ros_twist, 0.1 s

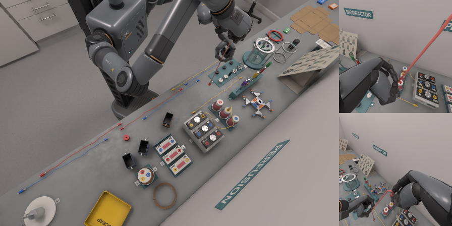R 586 -21 1373, 0 42 -91, 100 -1 -1, 0, tips 17 42 122, 25 61 127, 6 44 119, -14 43 56. L 591 79 1136, 1 -61 -79, -96 -21 16, 0, tips 18 -38 107, 24 -51 109, 6 -44 65, -13 -42 58. Base. Camera 580 -574 1780, -13 38 -92, 89 45 6

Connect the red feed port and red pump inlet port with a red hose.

right_twist: {linear: {x: 0.000, y: 0.000, z: 0.000}, angular: {x: 0.00, y: 0.00, z: 0.00}}
right_gripper: {position: 0.000}
right_thumb: {thumb_x: 0.000, thumb_y: 0.000, thumb_z: 0.000}
right_index: {index_x: 0.000, index_y: 0.000, index_z: 0.000}
right_middle: {middle_x: 0.000, middle_y: 0.000, middle_z: 0.000}
right_ring: {ring_x: 0.000, ring_y: 0.000, ring_z: 0.000}
left_twist: {linear: {x: 0.000, y: 0.000, z: 0.000}, angular: {x: 0.00, y: 0.00, z: 0.00}}
left_gripper: {position: 0.016}
left_thumb: {thumb_x: -0.004, thumb_y: 0.075, thumb_z: 0.007}
left_index: {index_x: 0.006, index_y: -0.090, index_z: 0.001}
left_middle: {middle_x: 0.000, middle_y: -0.005, middle_z: 0.023}
left_ring: {ring_x: 0.000, ring_y: 0.006, ring_z: 0.025}
cmd_vel: {linear: {x: 0.000, y: 0.000}, angular: {z: 0.00}}
